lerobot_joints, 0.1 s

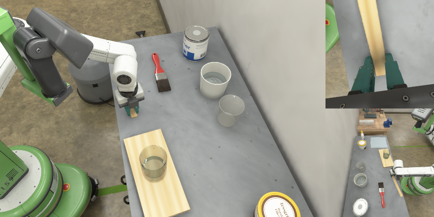R joints -129 84 110 95 -82 -71 66, 400 449 12, 0 0 -100, 56 83 0, 23. Torso joints 497. Camera 812 27 872, -30 47 -83, 84 54 0
{"j1.pos": -129.5, "j2.pos": 84.3, "j3.pos": 109.7, "j4.pos": 95.0, "j5.pos": -82.0, "j6.pos": -71.0, "j7.pos": 65.9, "grip.pos": 24, "t1.pos": 496.7}

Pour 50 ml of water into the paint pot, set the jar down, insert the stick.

{"j1.pos": -129.5, "j2.pos": 84.3, "j3.pos": 109.7, "j4.pos": 95.0, "j5.pos": -82.0, "j6.pos": -70.9, "j7.pos": 65.9, "grip.pos": 0, "t1.pos": 496.7}
